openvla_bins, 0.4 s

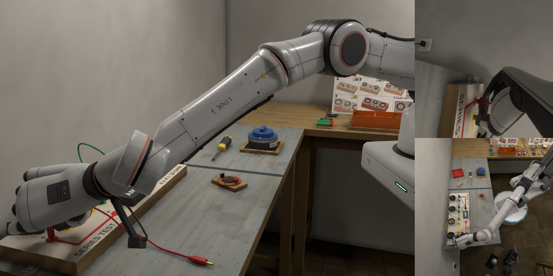R -309 175 750, -35 42 84, -91 7 -42, 3, tips 24 49 155, 25 85 157, 9 61 103, -14 57 90, -31 56 82. Base. Camera 1232, -2 -96 -29

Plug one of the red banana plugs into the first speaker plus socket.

129 128 128 128 128 128 0 128 132 128 129 125 128 128 129 129 128 128 129 128 128 129 128 128 128
